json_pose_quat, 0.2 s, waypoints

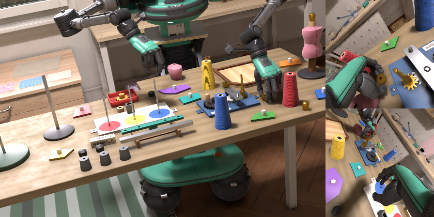R 517 -135 140, 0 0 -100, 71 71 0, 30, tips 15 24 125, 24 69 125, 6 69 126, -10 40 66, -22 39 60. L 636 235 16, 0 -2 -100, -97 -25 0, 34, tips 15 -22 124, 24 -71 126, 6 -71 125, -10 -40 66, -22 -39 60. Camera 2001 -187 671, -91 4 -42, 11 98 -14
{"right": {"position": [0.517, -0.135, 0.140], "rotation": [0.001, -0.383, -0.924, 0.002], "gripper": 0.030, "thumb": [0.015, 0.024, 0.125], "index": [0.024, 0.069, 0.125], "middle": [0.006, 0.069, 0.126], "ring": [-0.010, 0.040, 0.066], "little": [-0.022, 0.039, 0.060]}, "left": {"position": [0.636, 0.235, 0.016], "rotation": [0.007, 0.792, -0.611, 0.005], "gripper": 0.034, "thumb": [0.015, -0.022, 0.124], "index": [0.024, -0.071, 0.126], "middle": [0.006, -0.071, 0.125], "ring": [-0.010, -0.040, 0.066], "little": [-0.022, -0.039, 0.060]}}

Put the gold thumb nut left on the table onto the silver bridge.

{"right": {"gripper": 0.031, "thumb": [0.015, 0.024, 0.124], "little": [-0.021, 0.039, 0.060]}, "left": {"rotation": [0.007, 0.789, -0.614, 0.004], "gripper": 0.026, "thumb": [0.015, -0.026, 0.125], "index": [0.024, -0.064, 0.126], "middle": [0.006, -0.067, 0.126], "little": [-0.021, -0.039, 0.060]}}
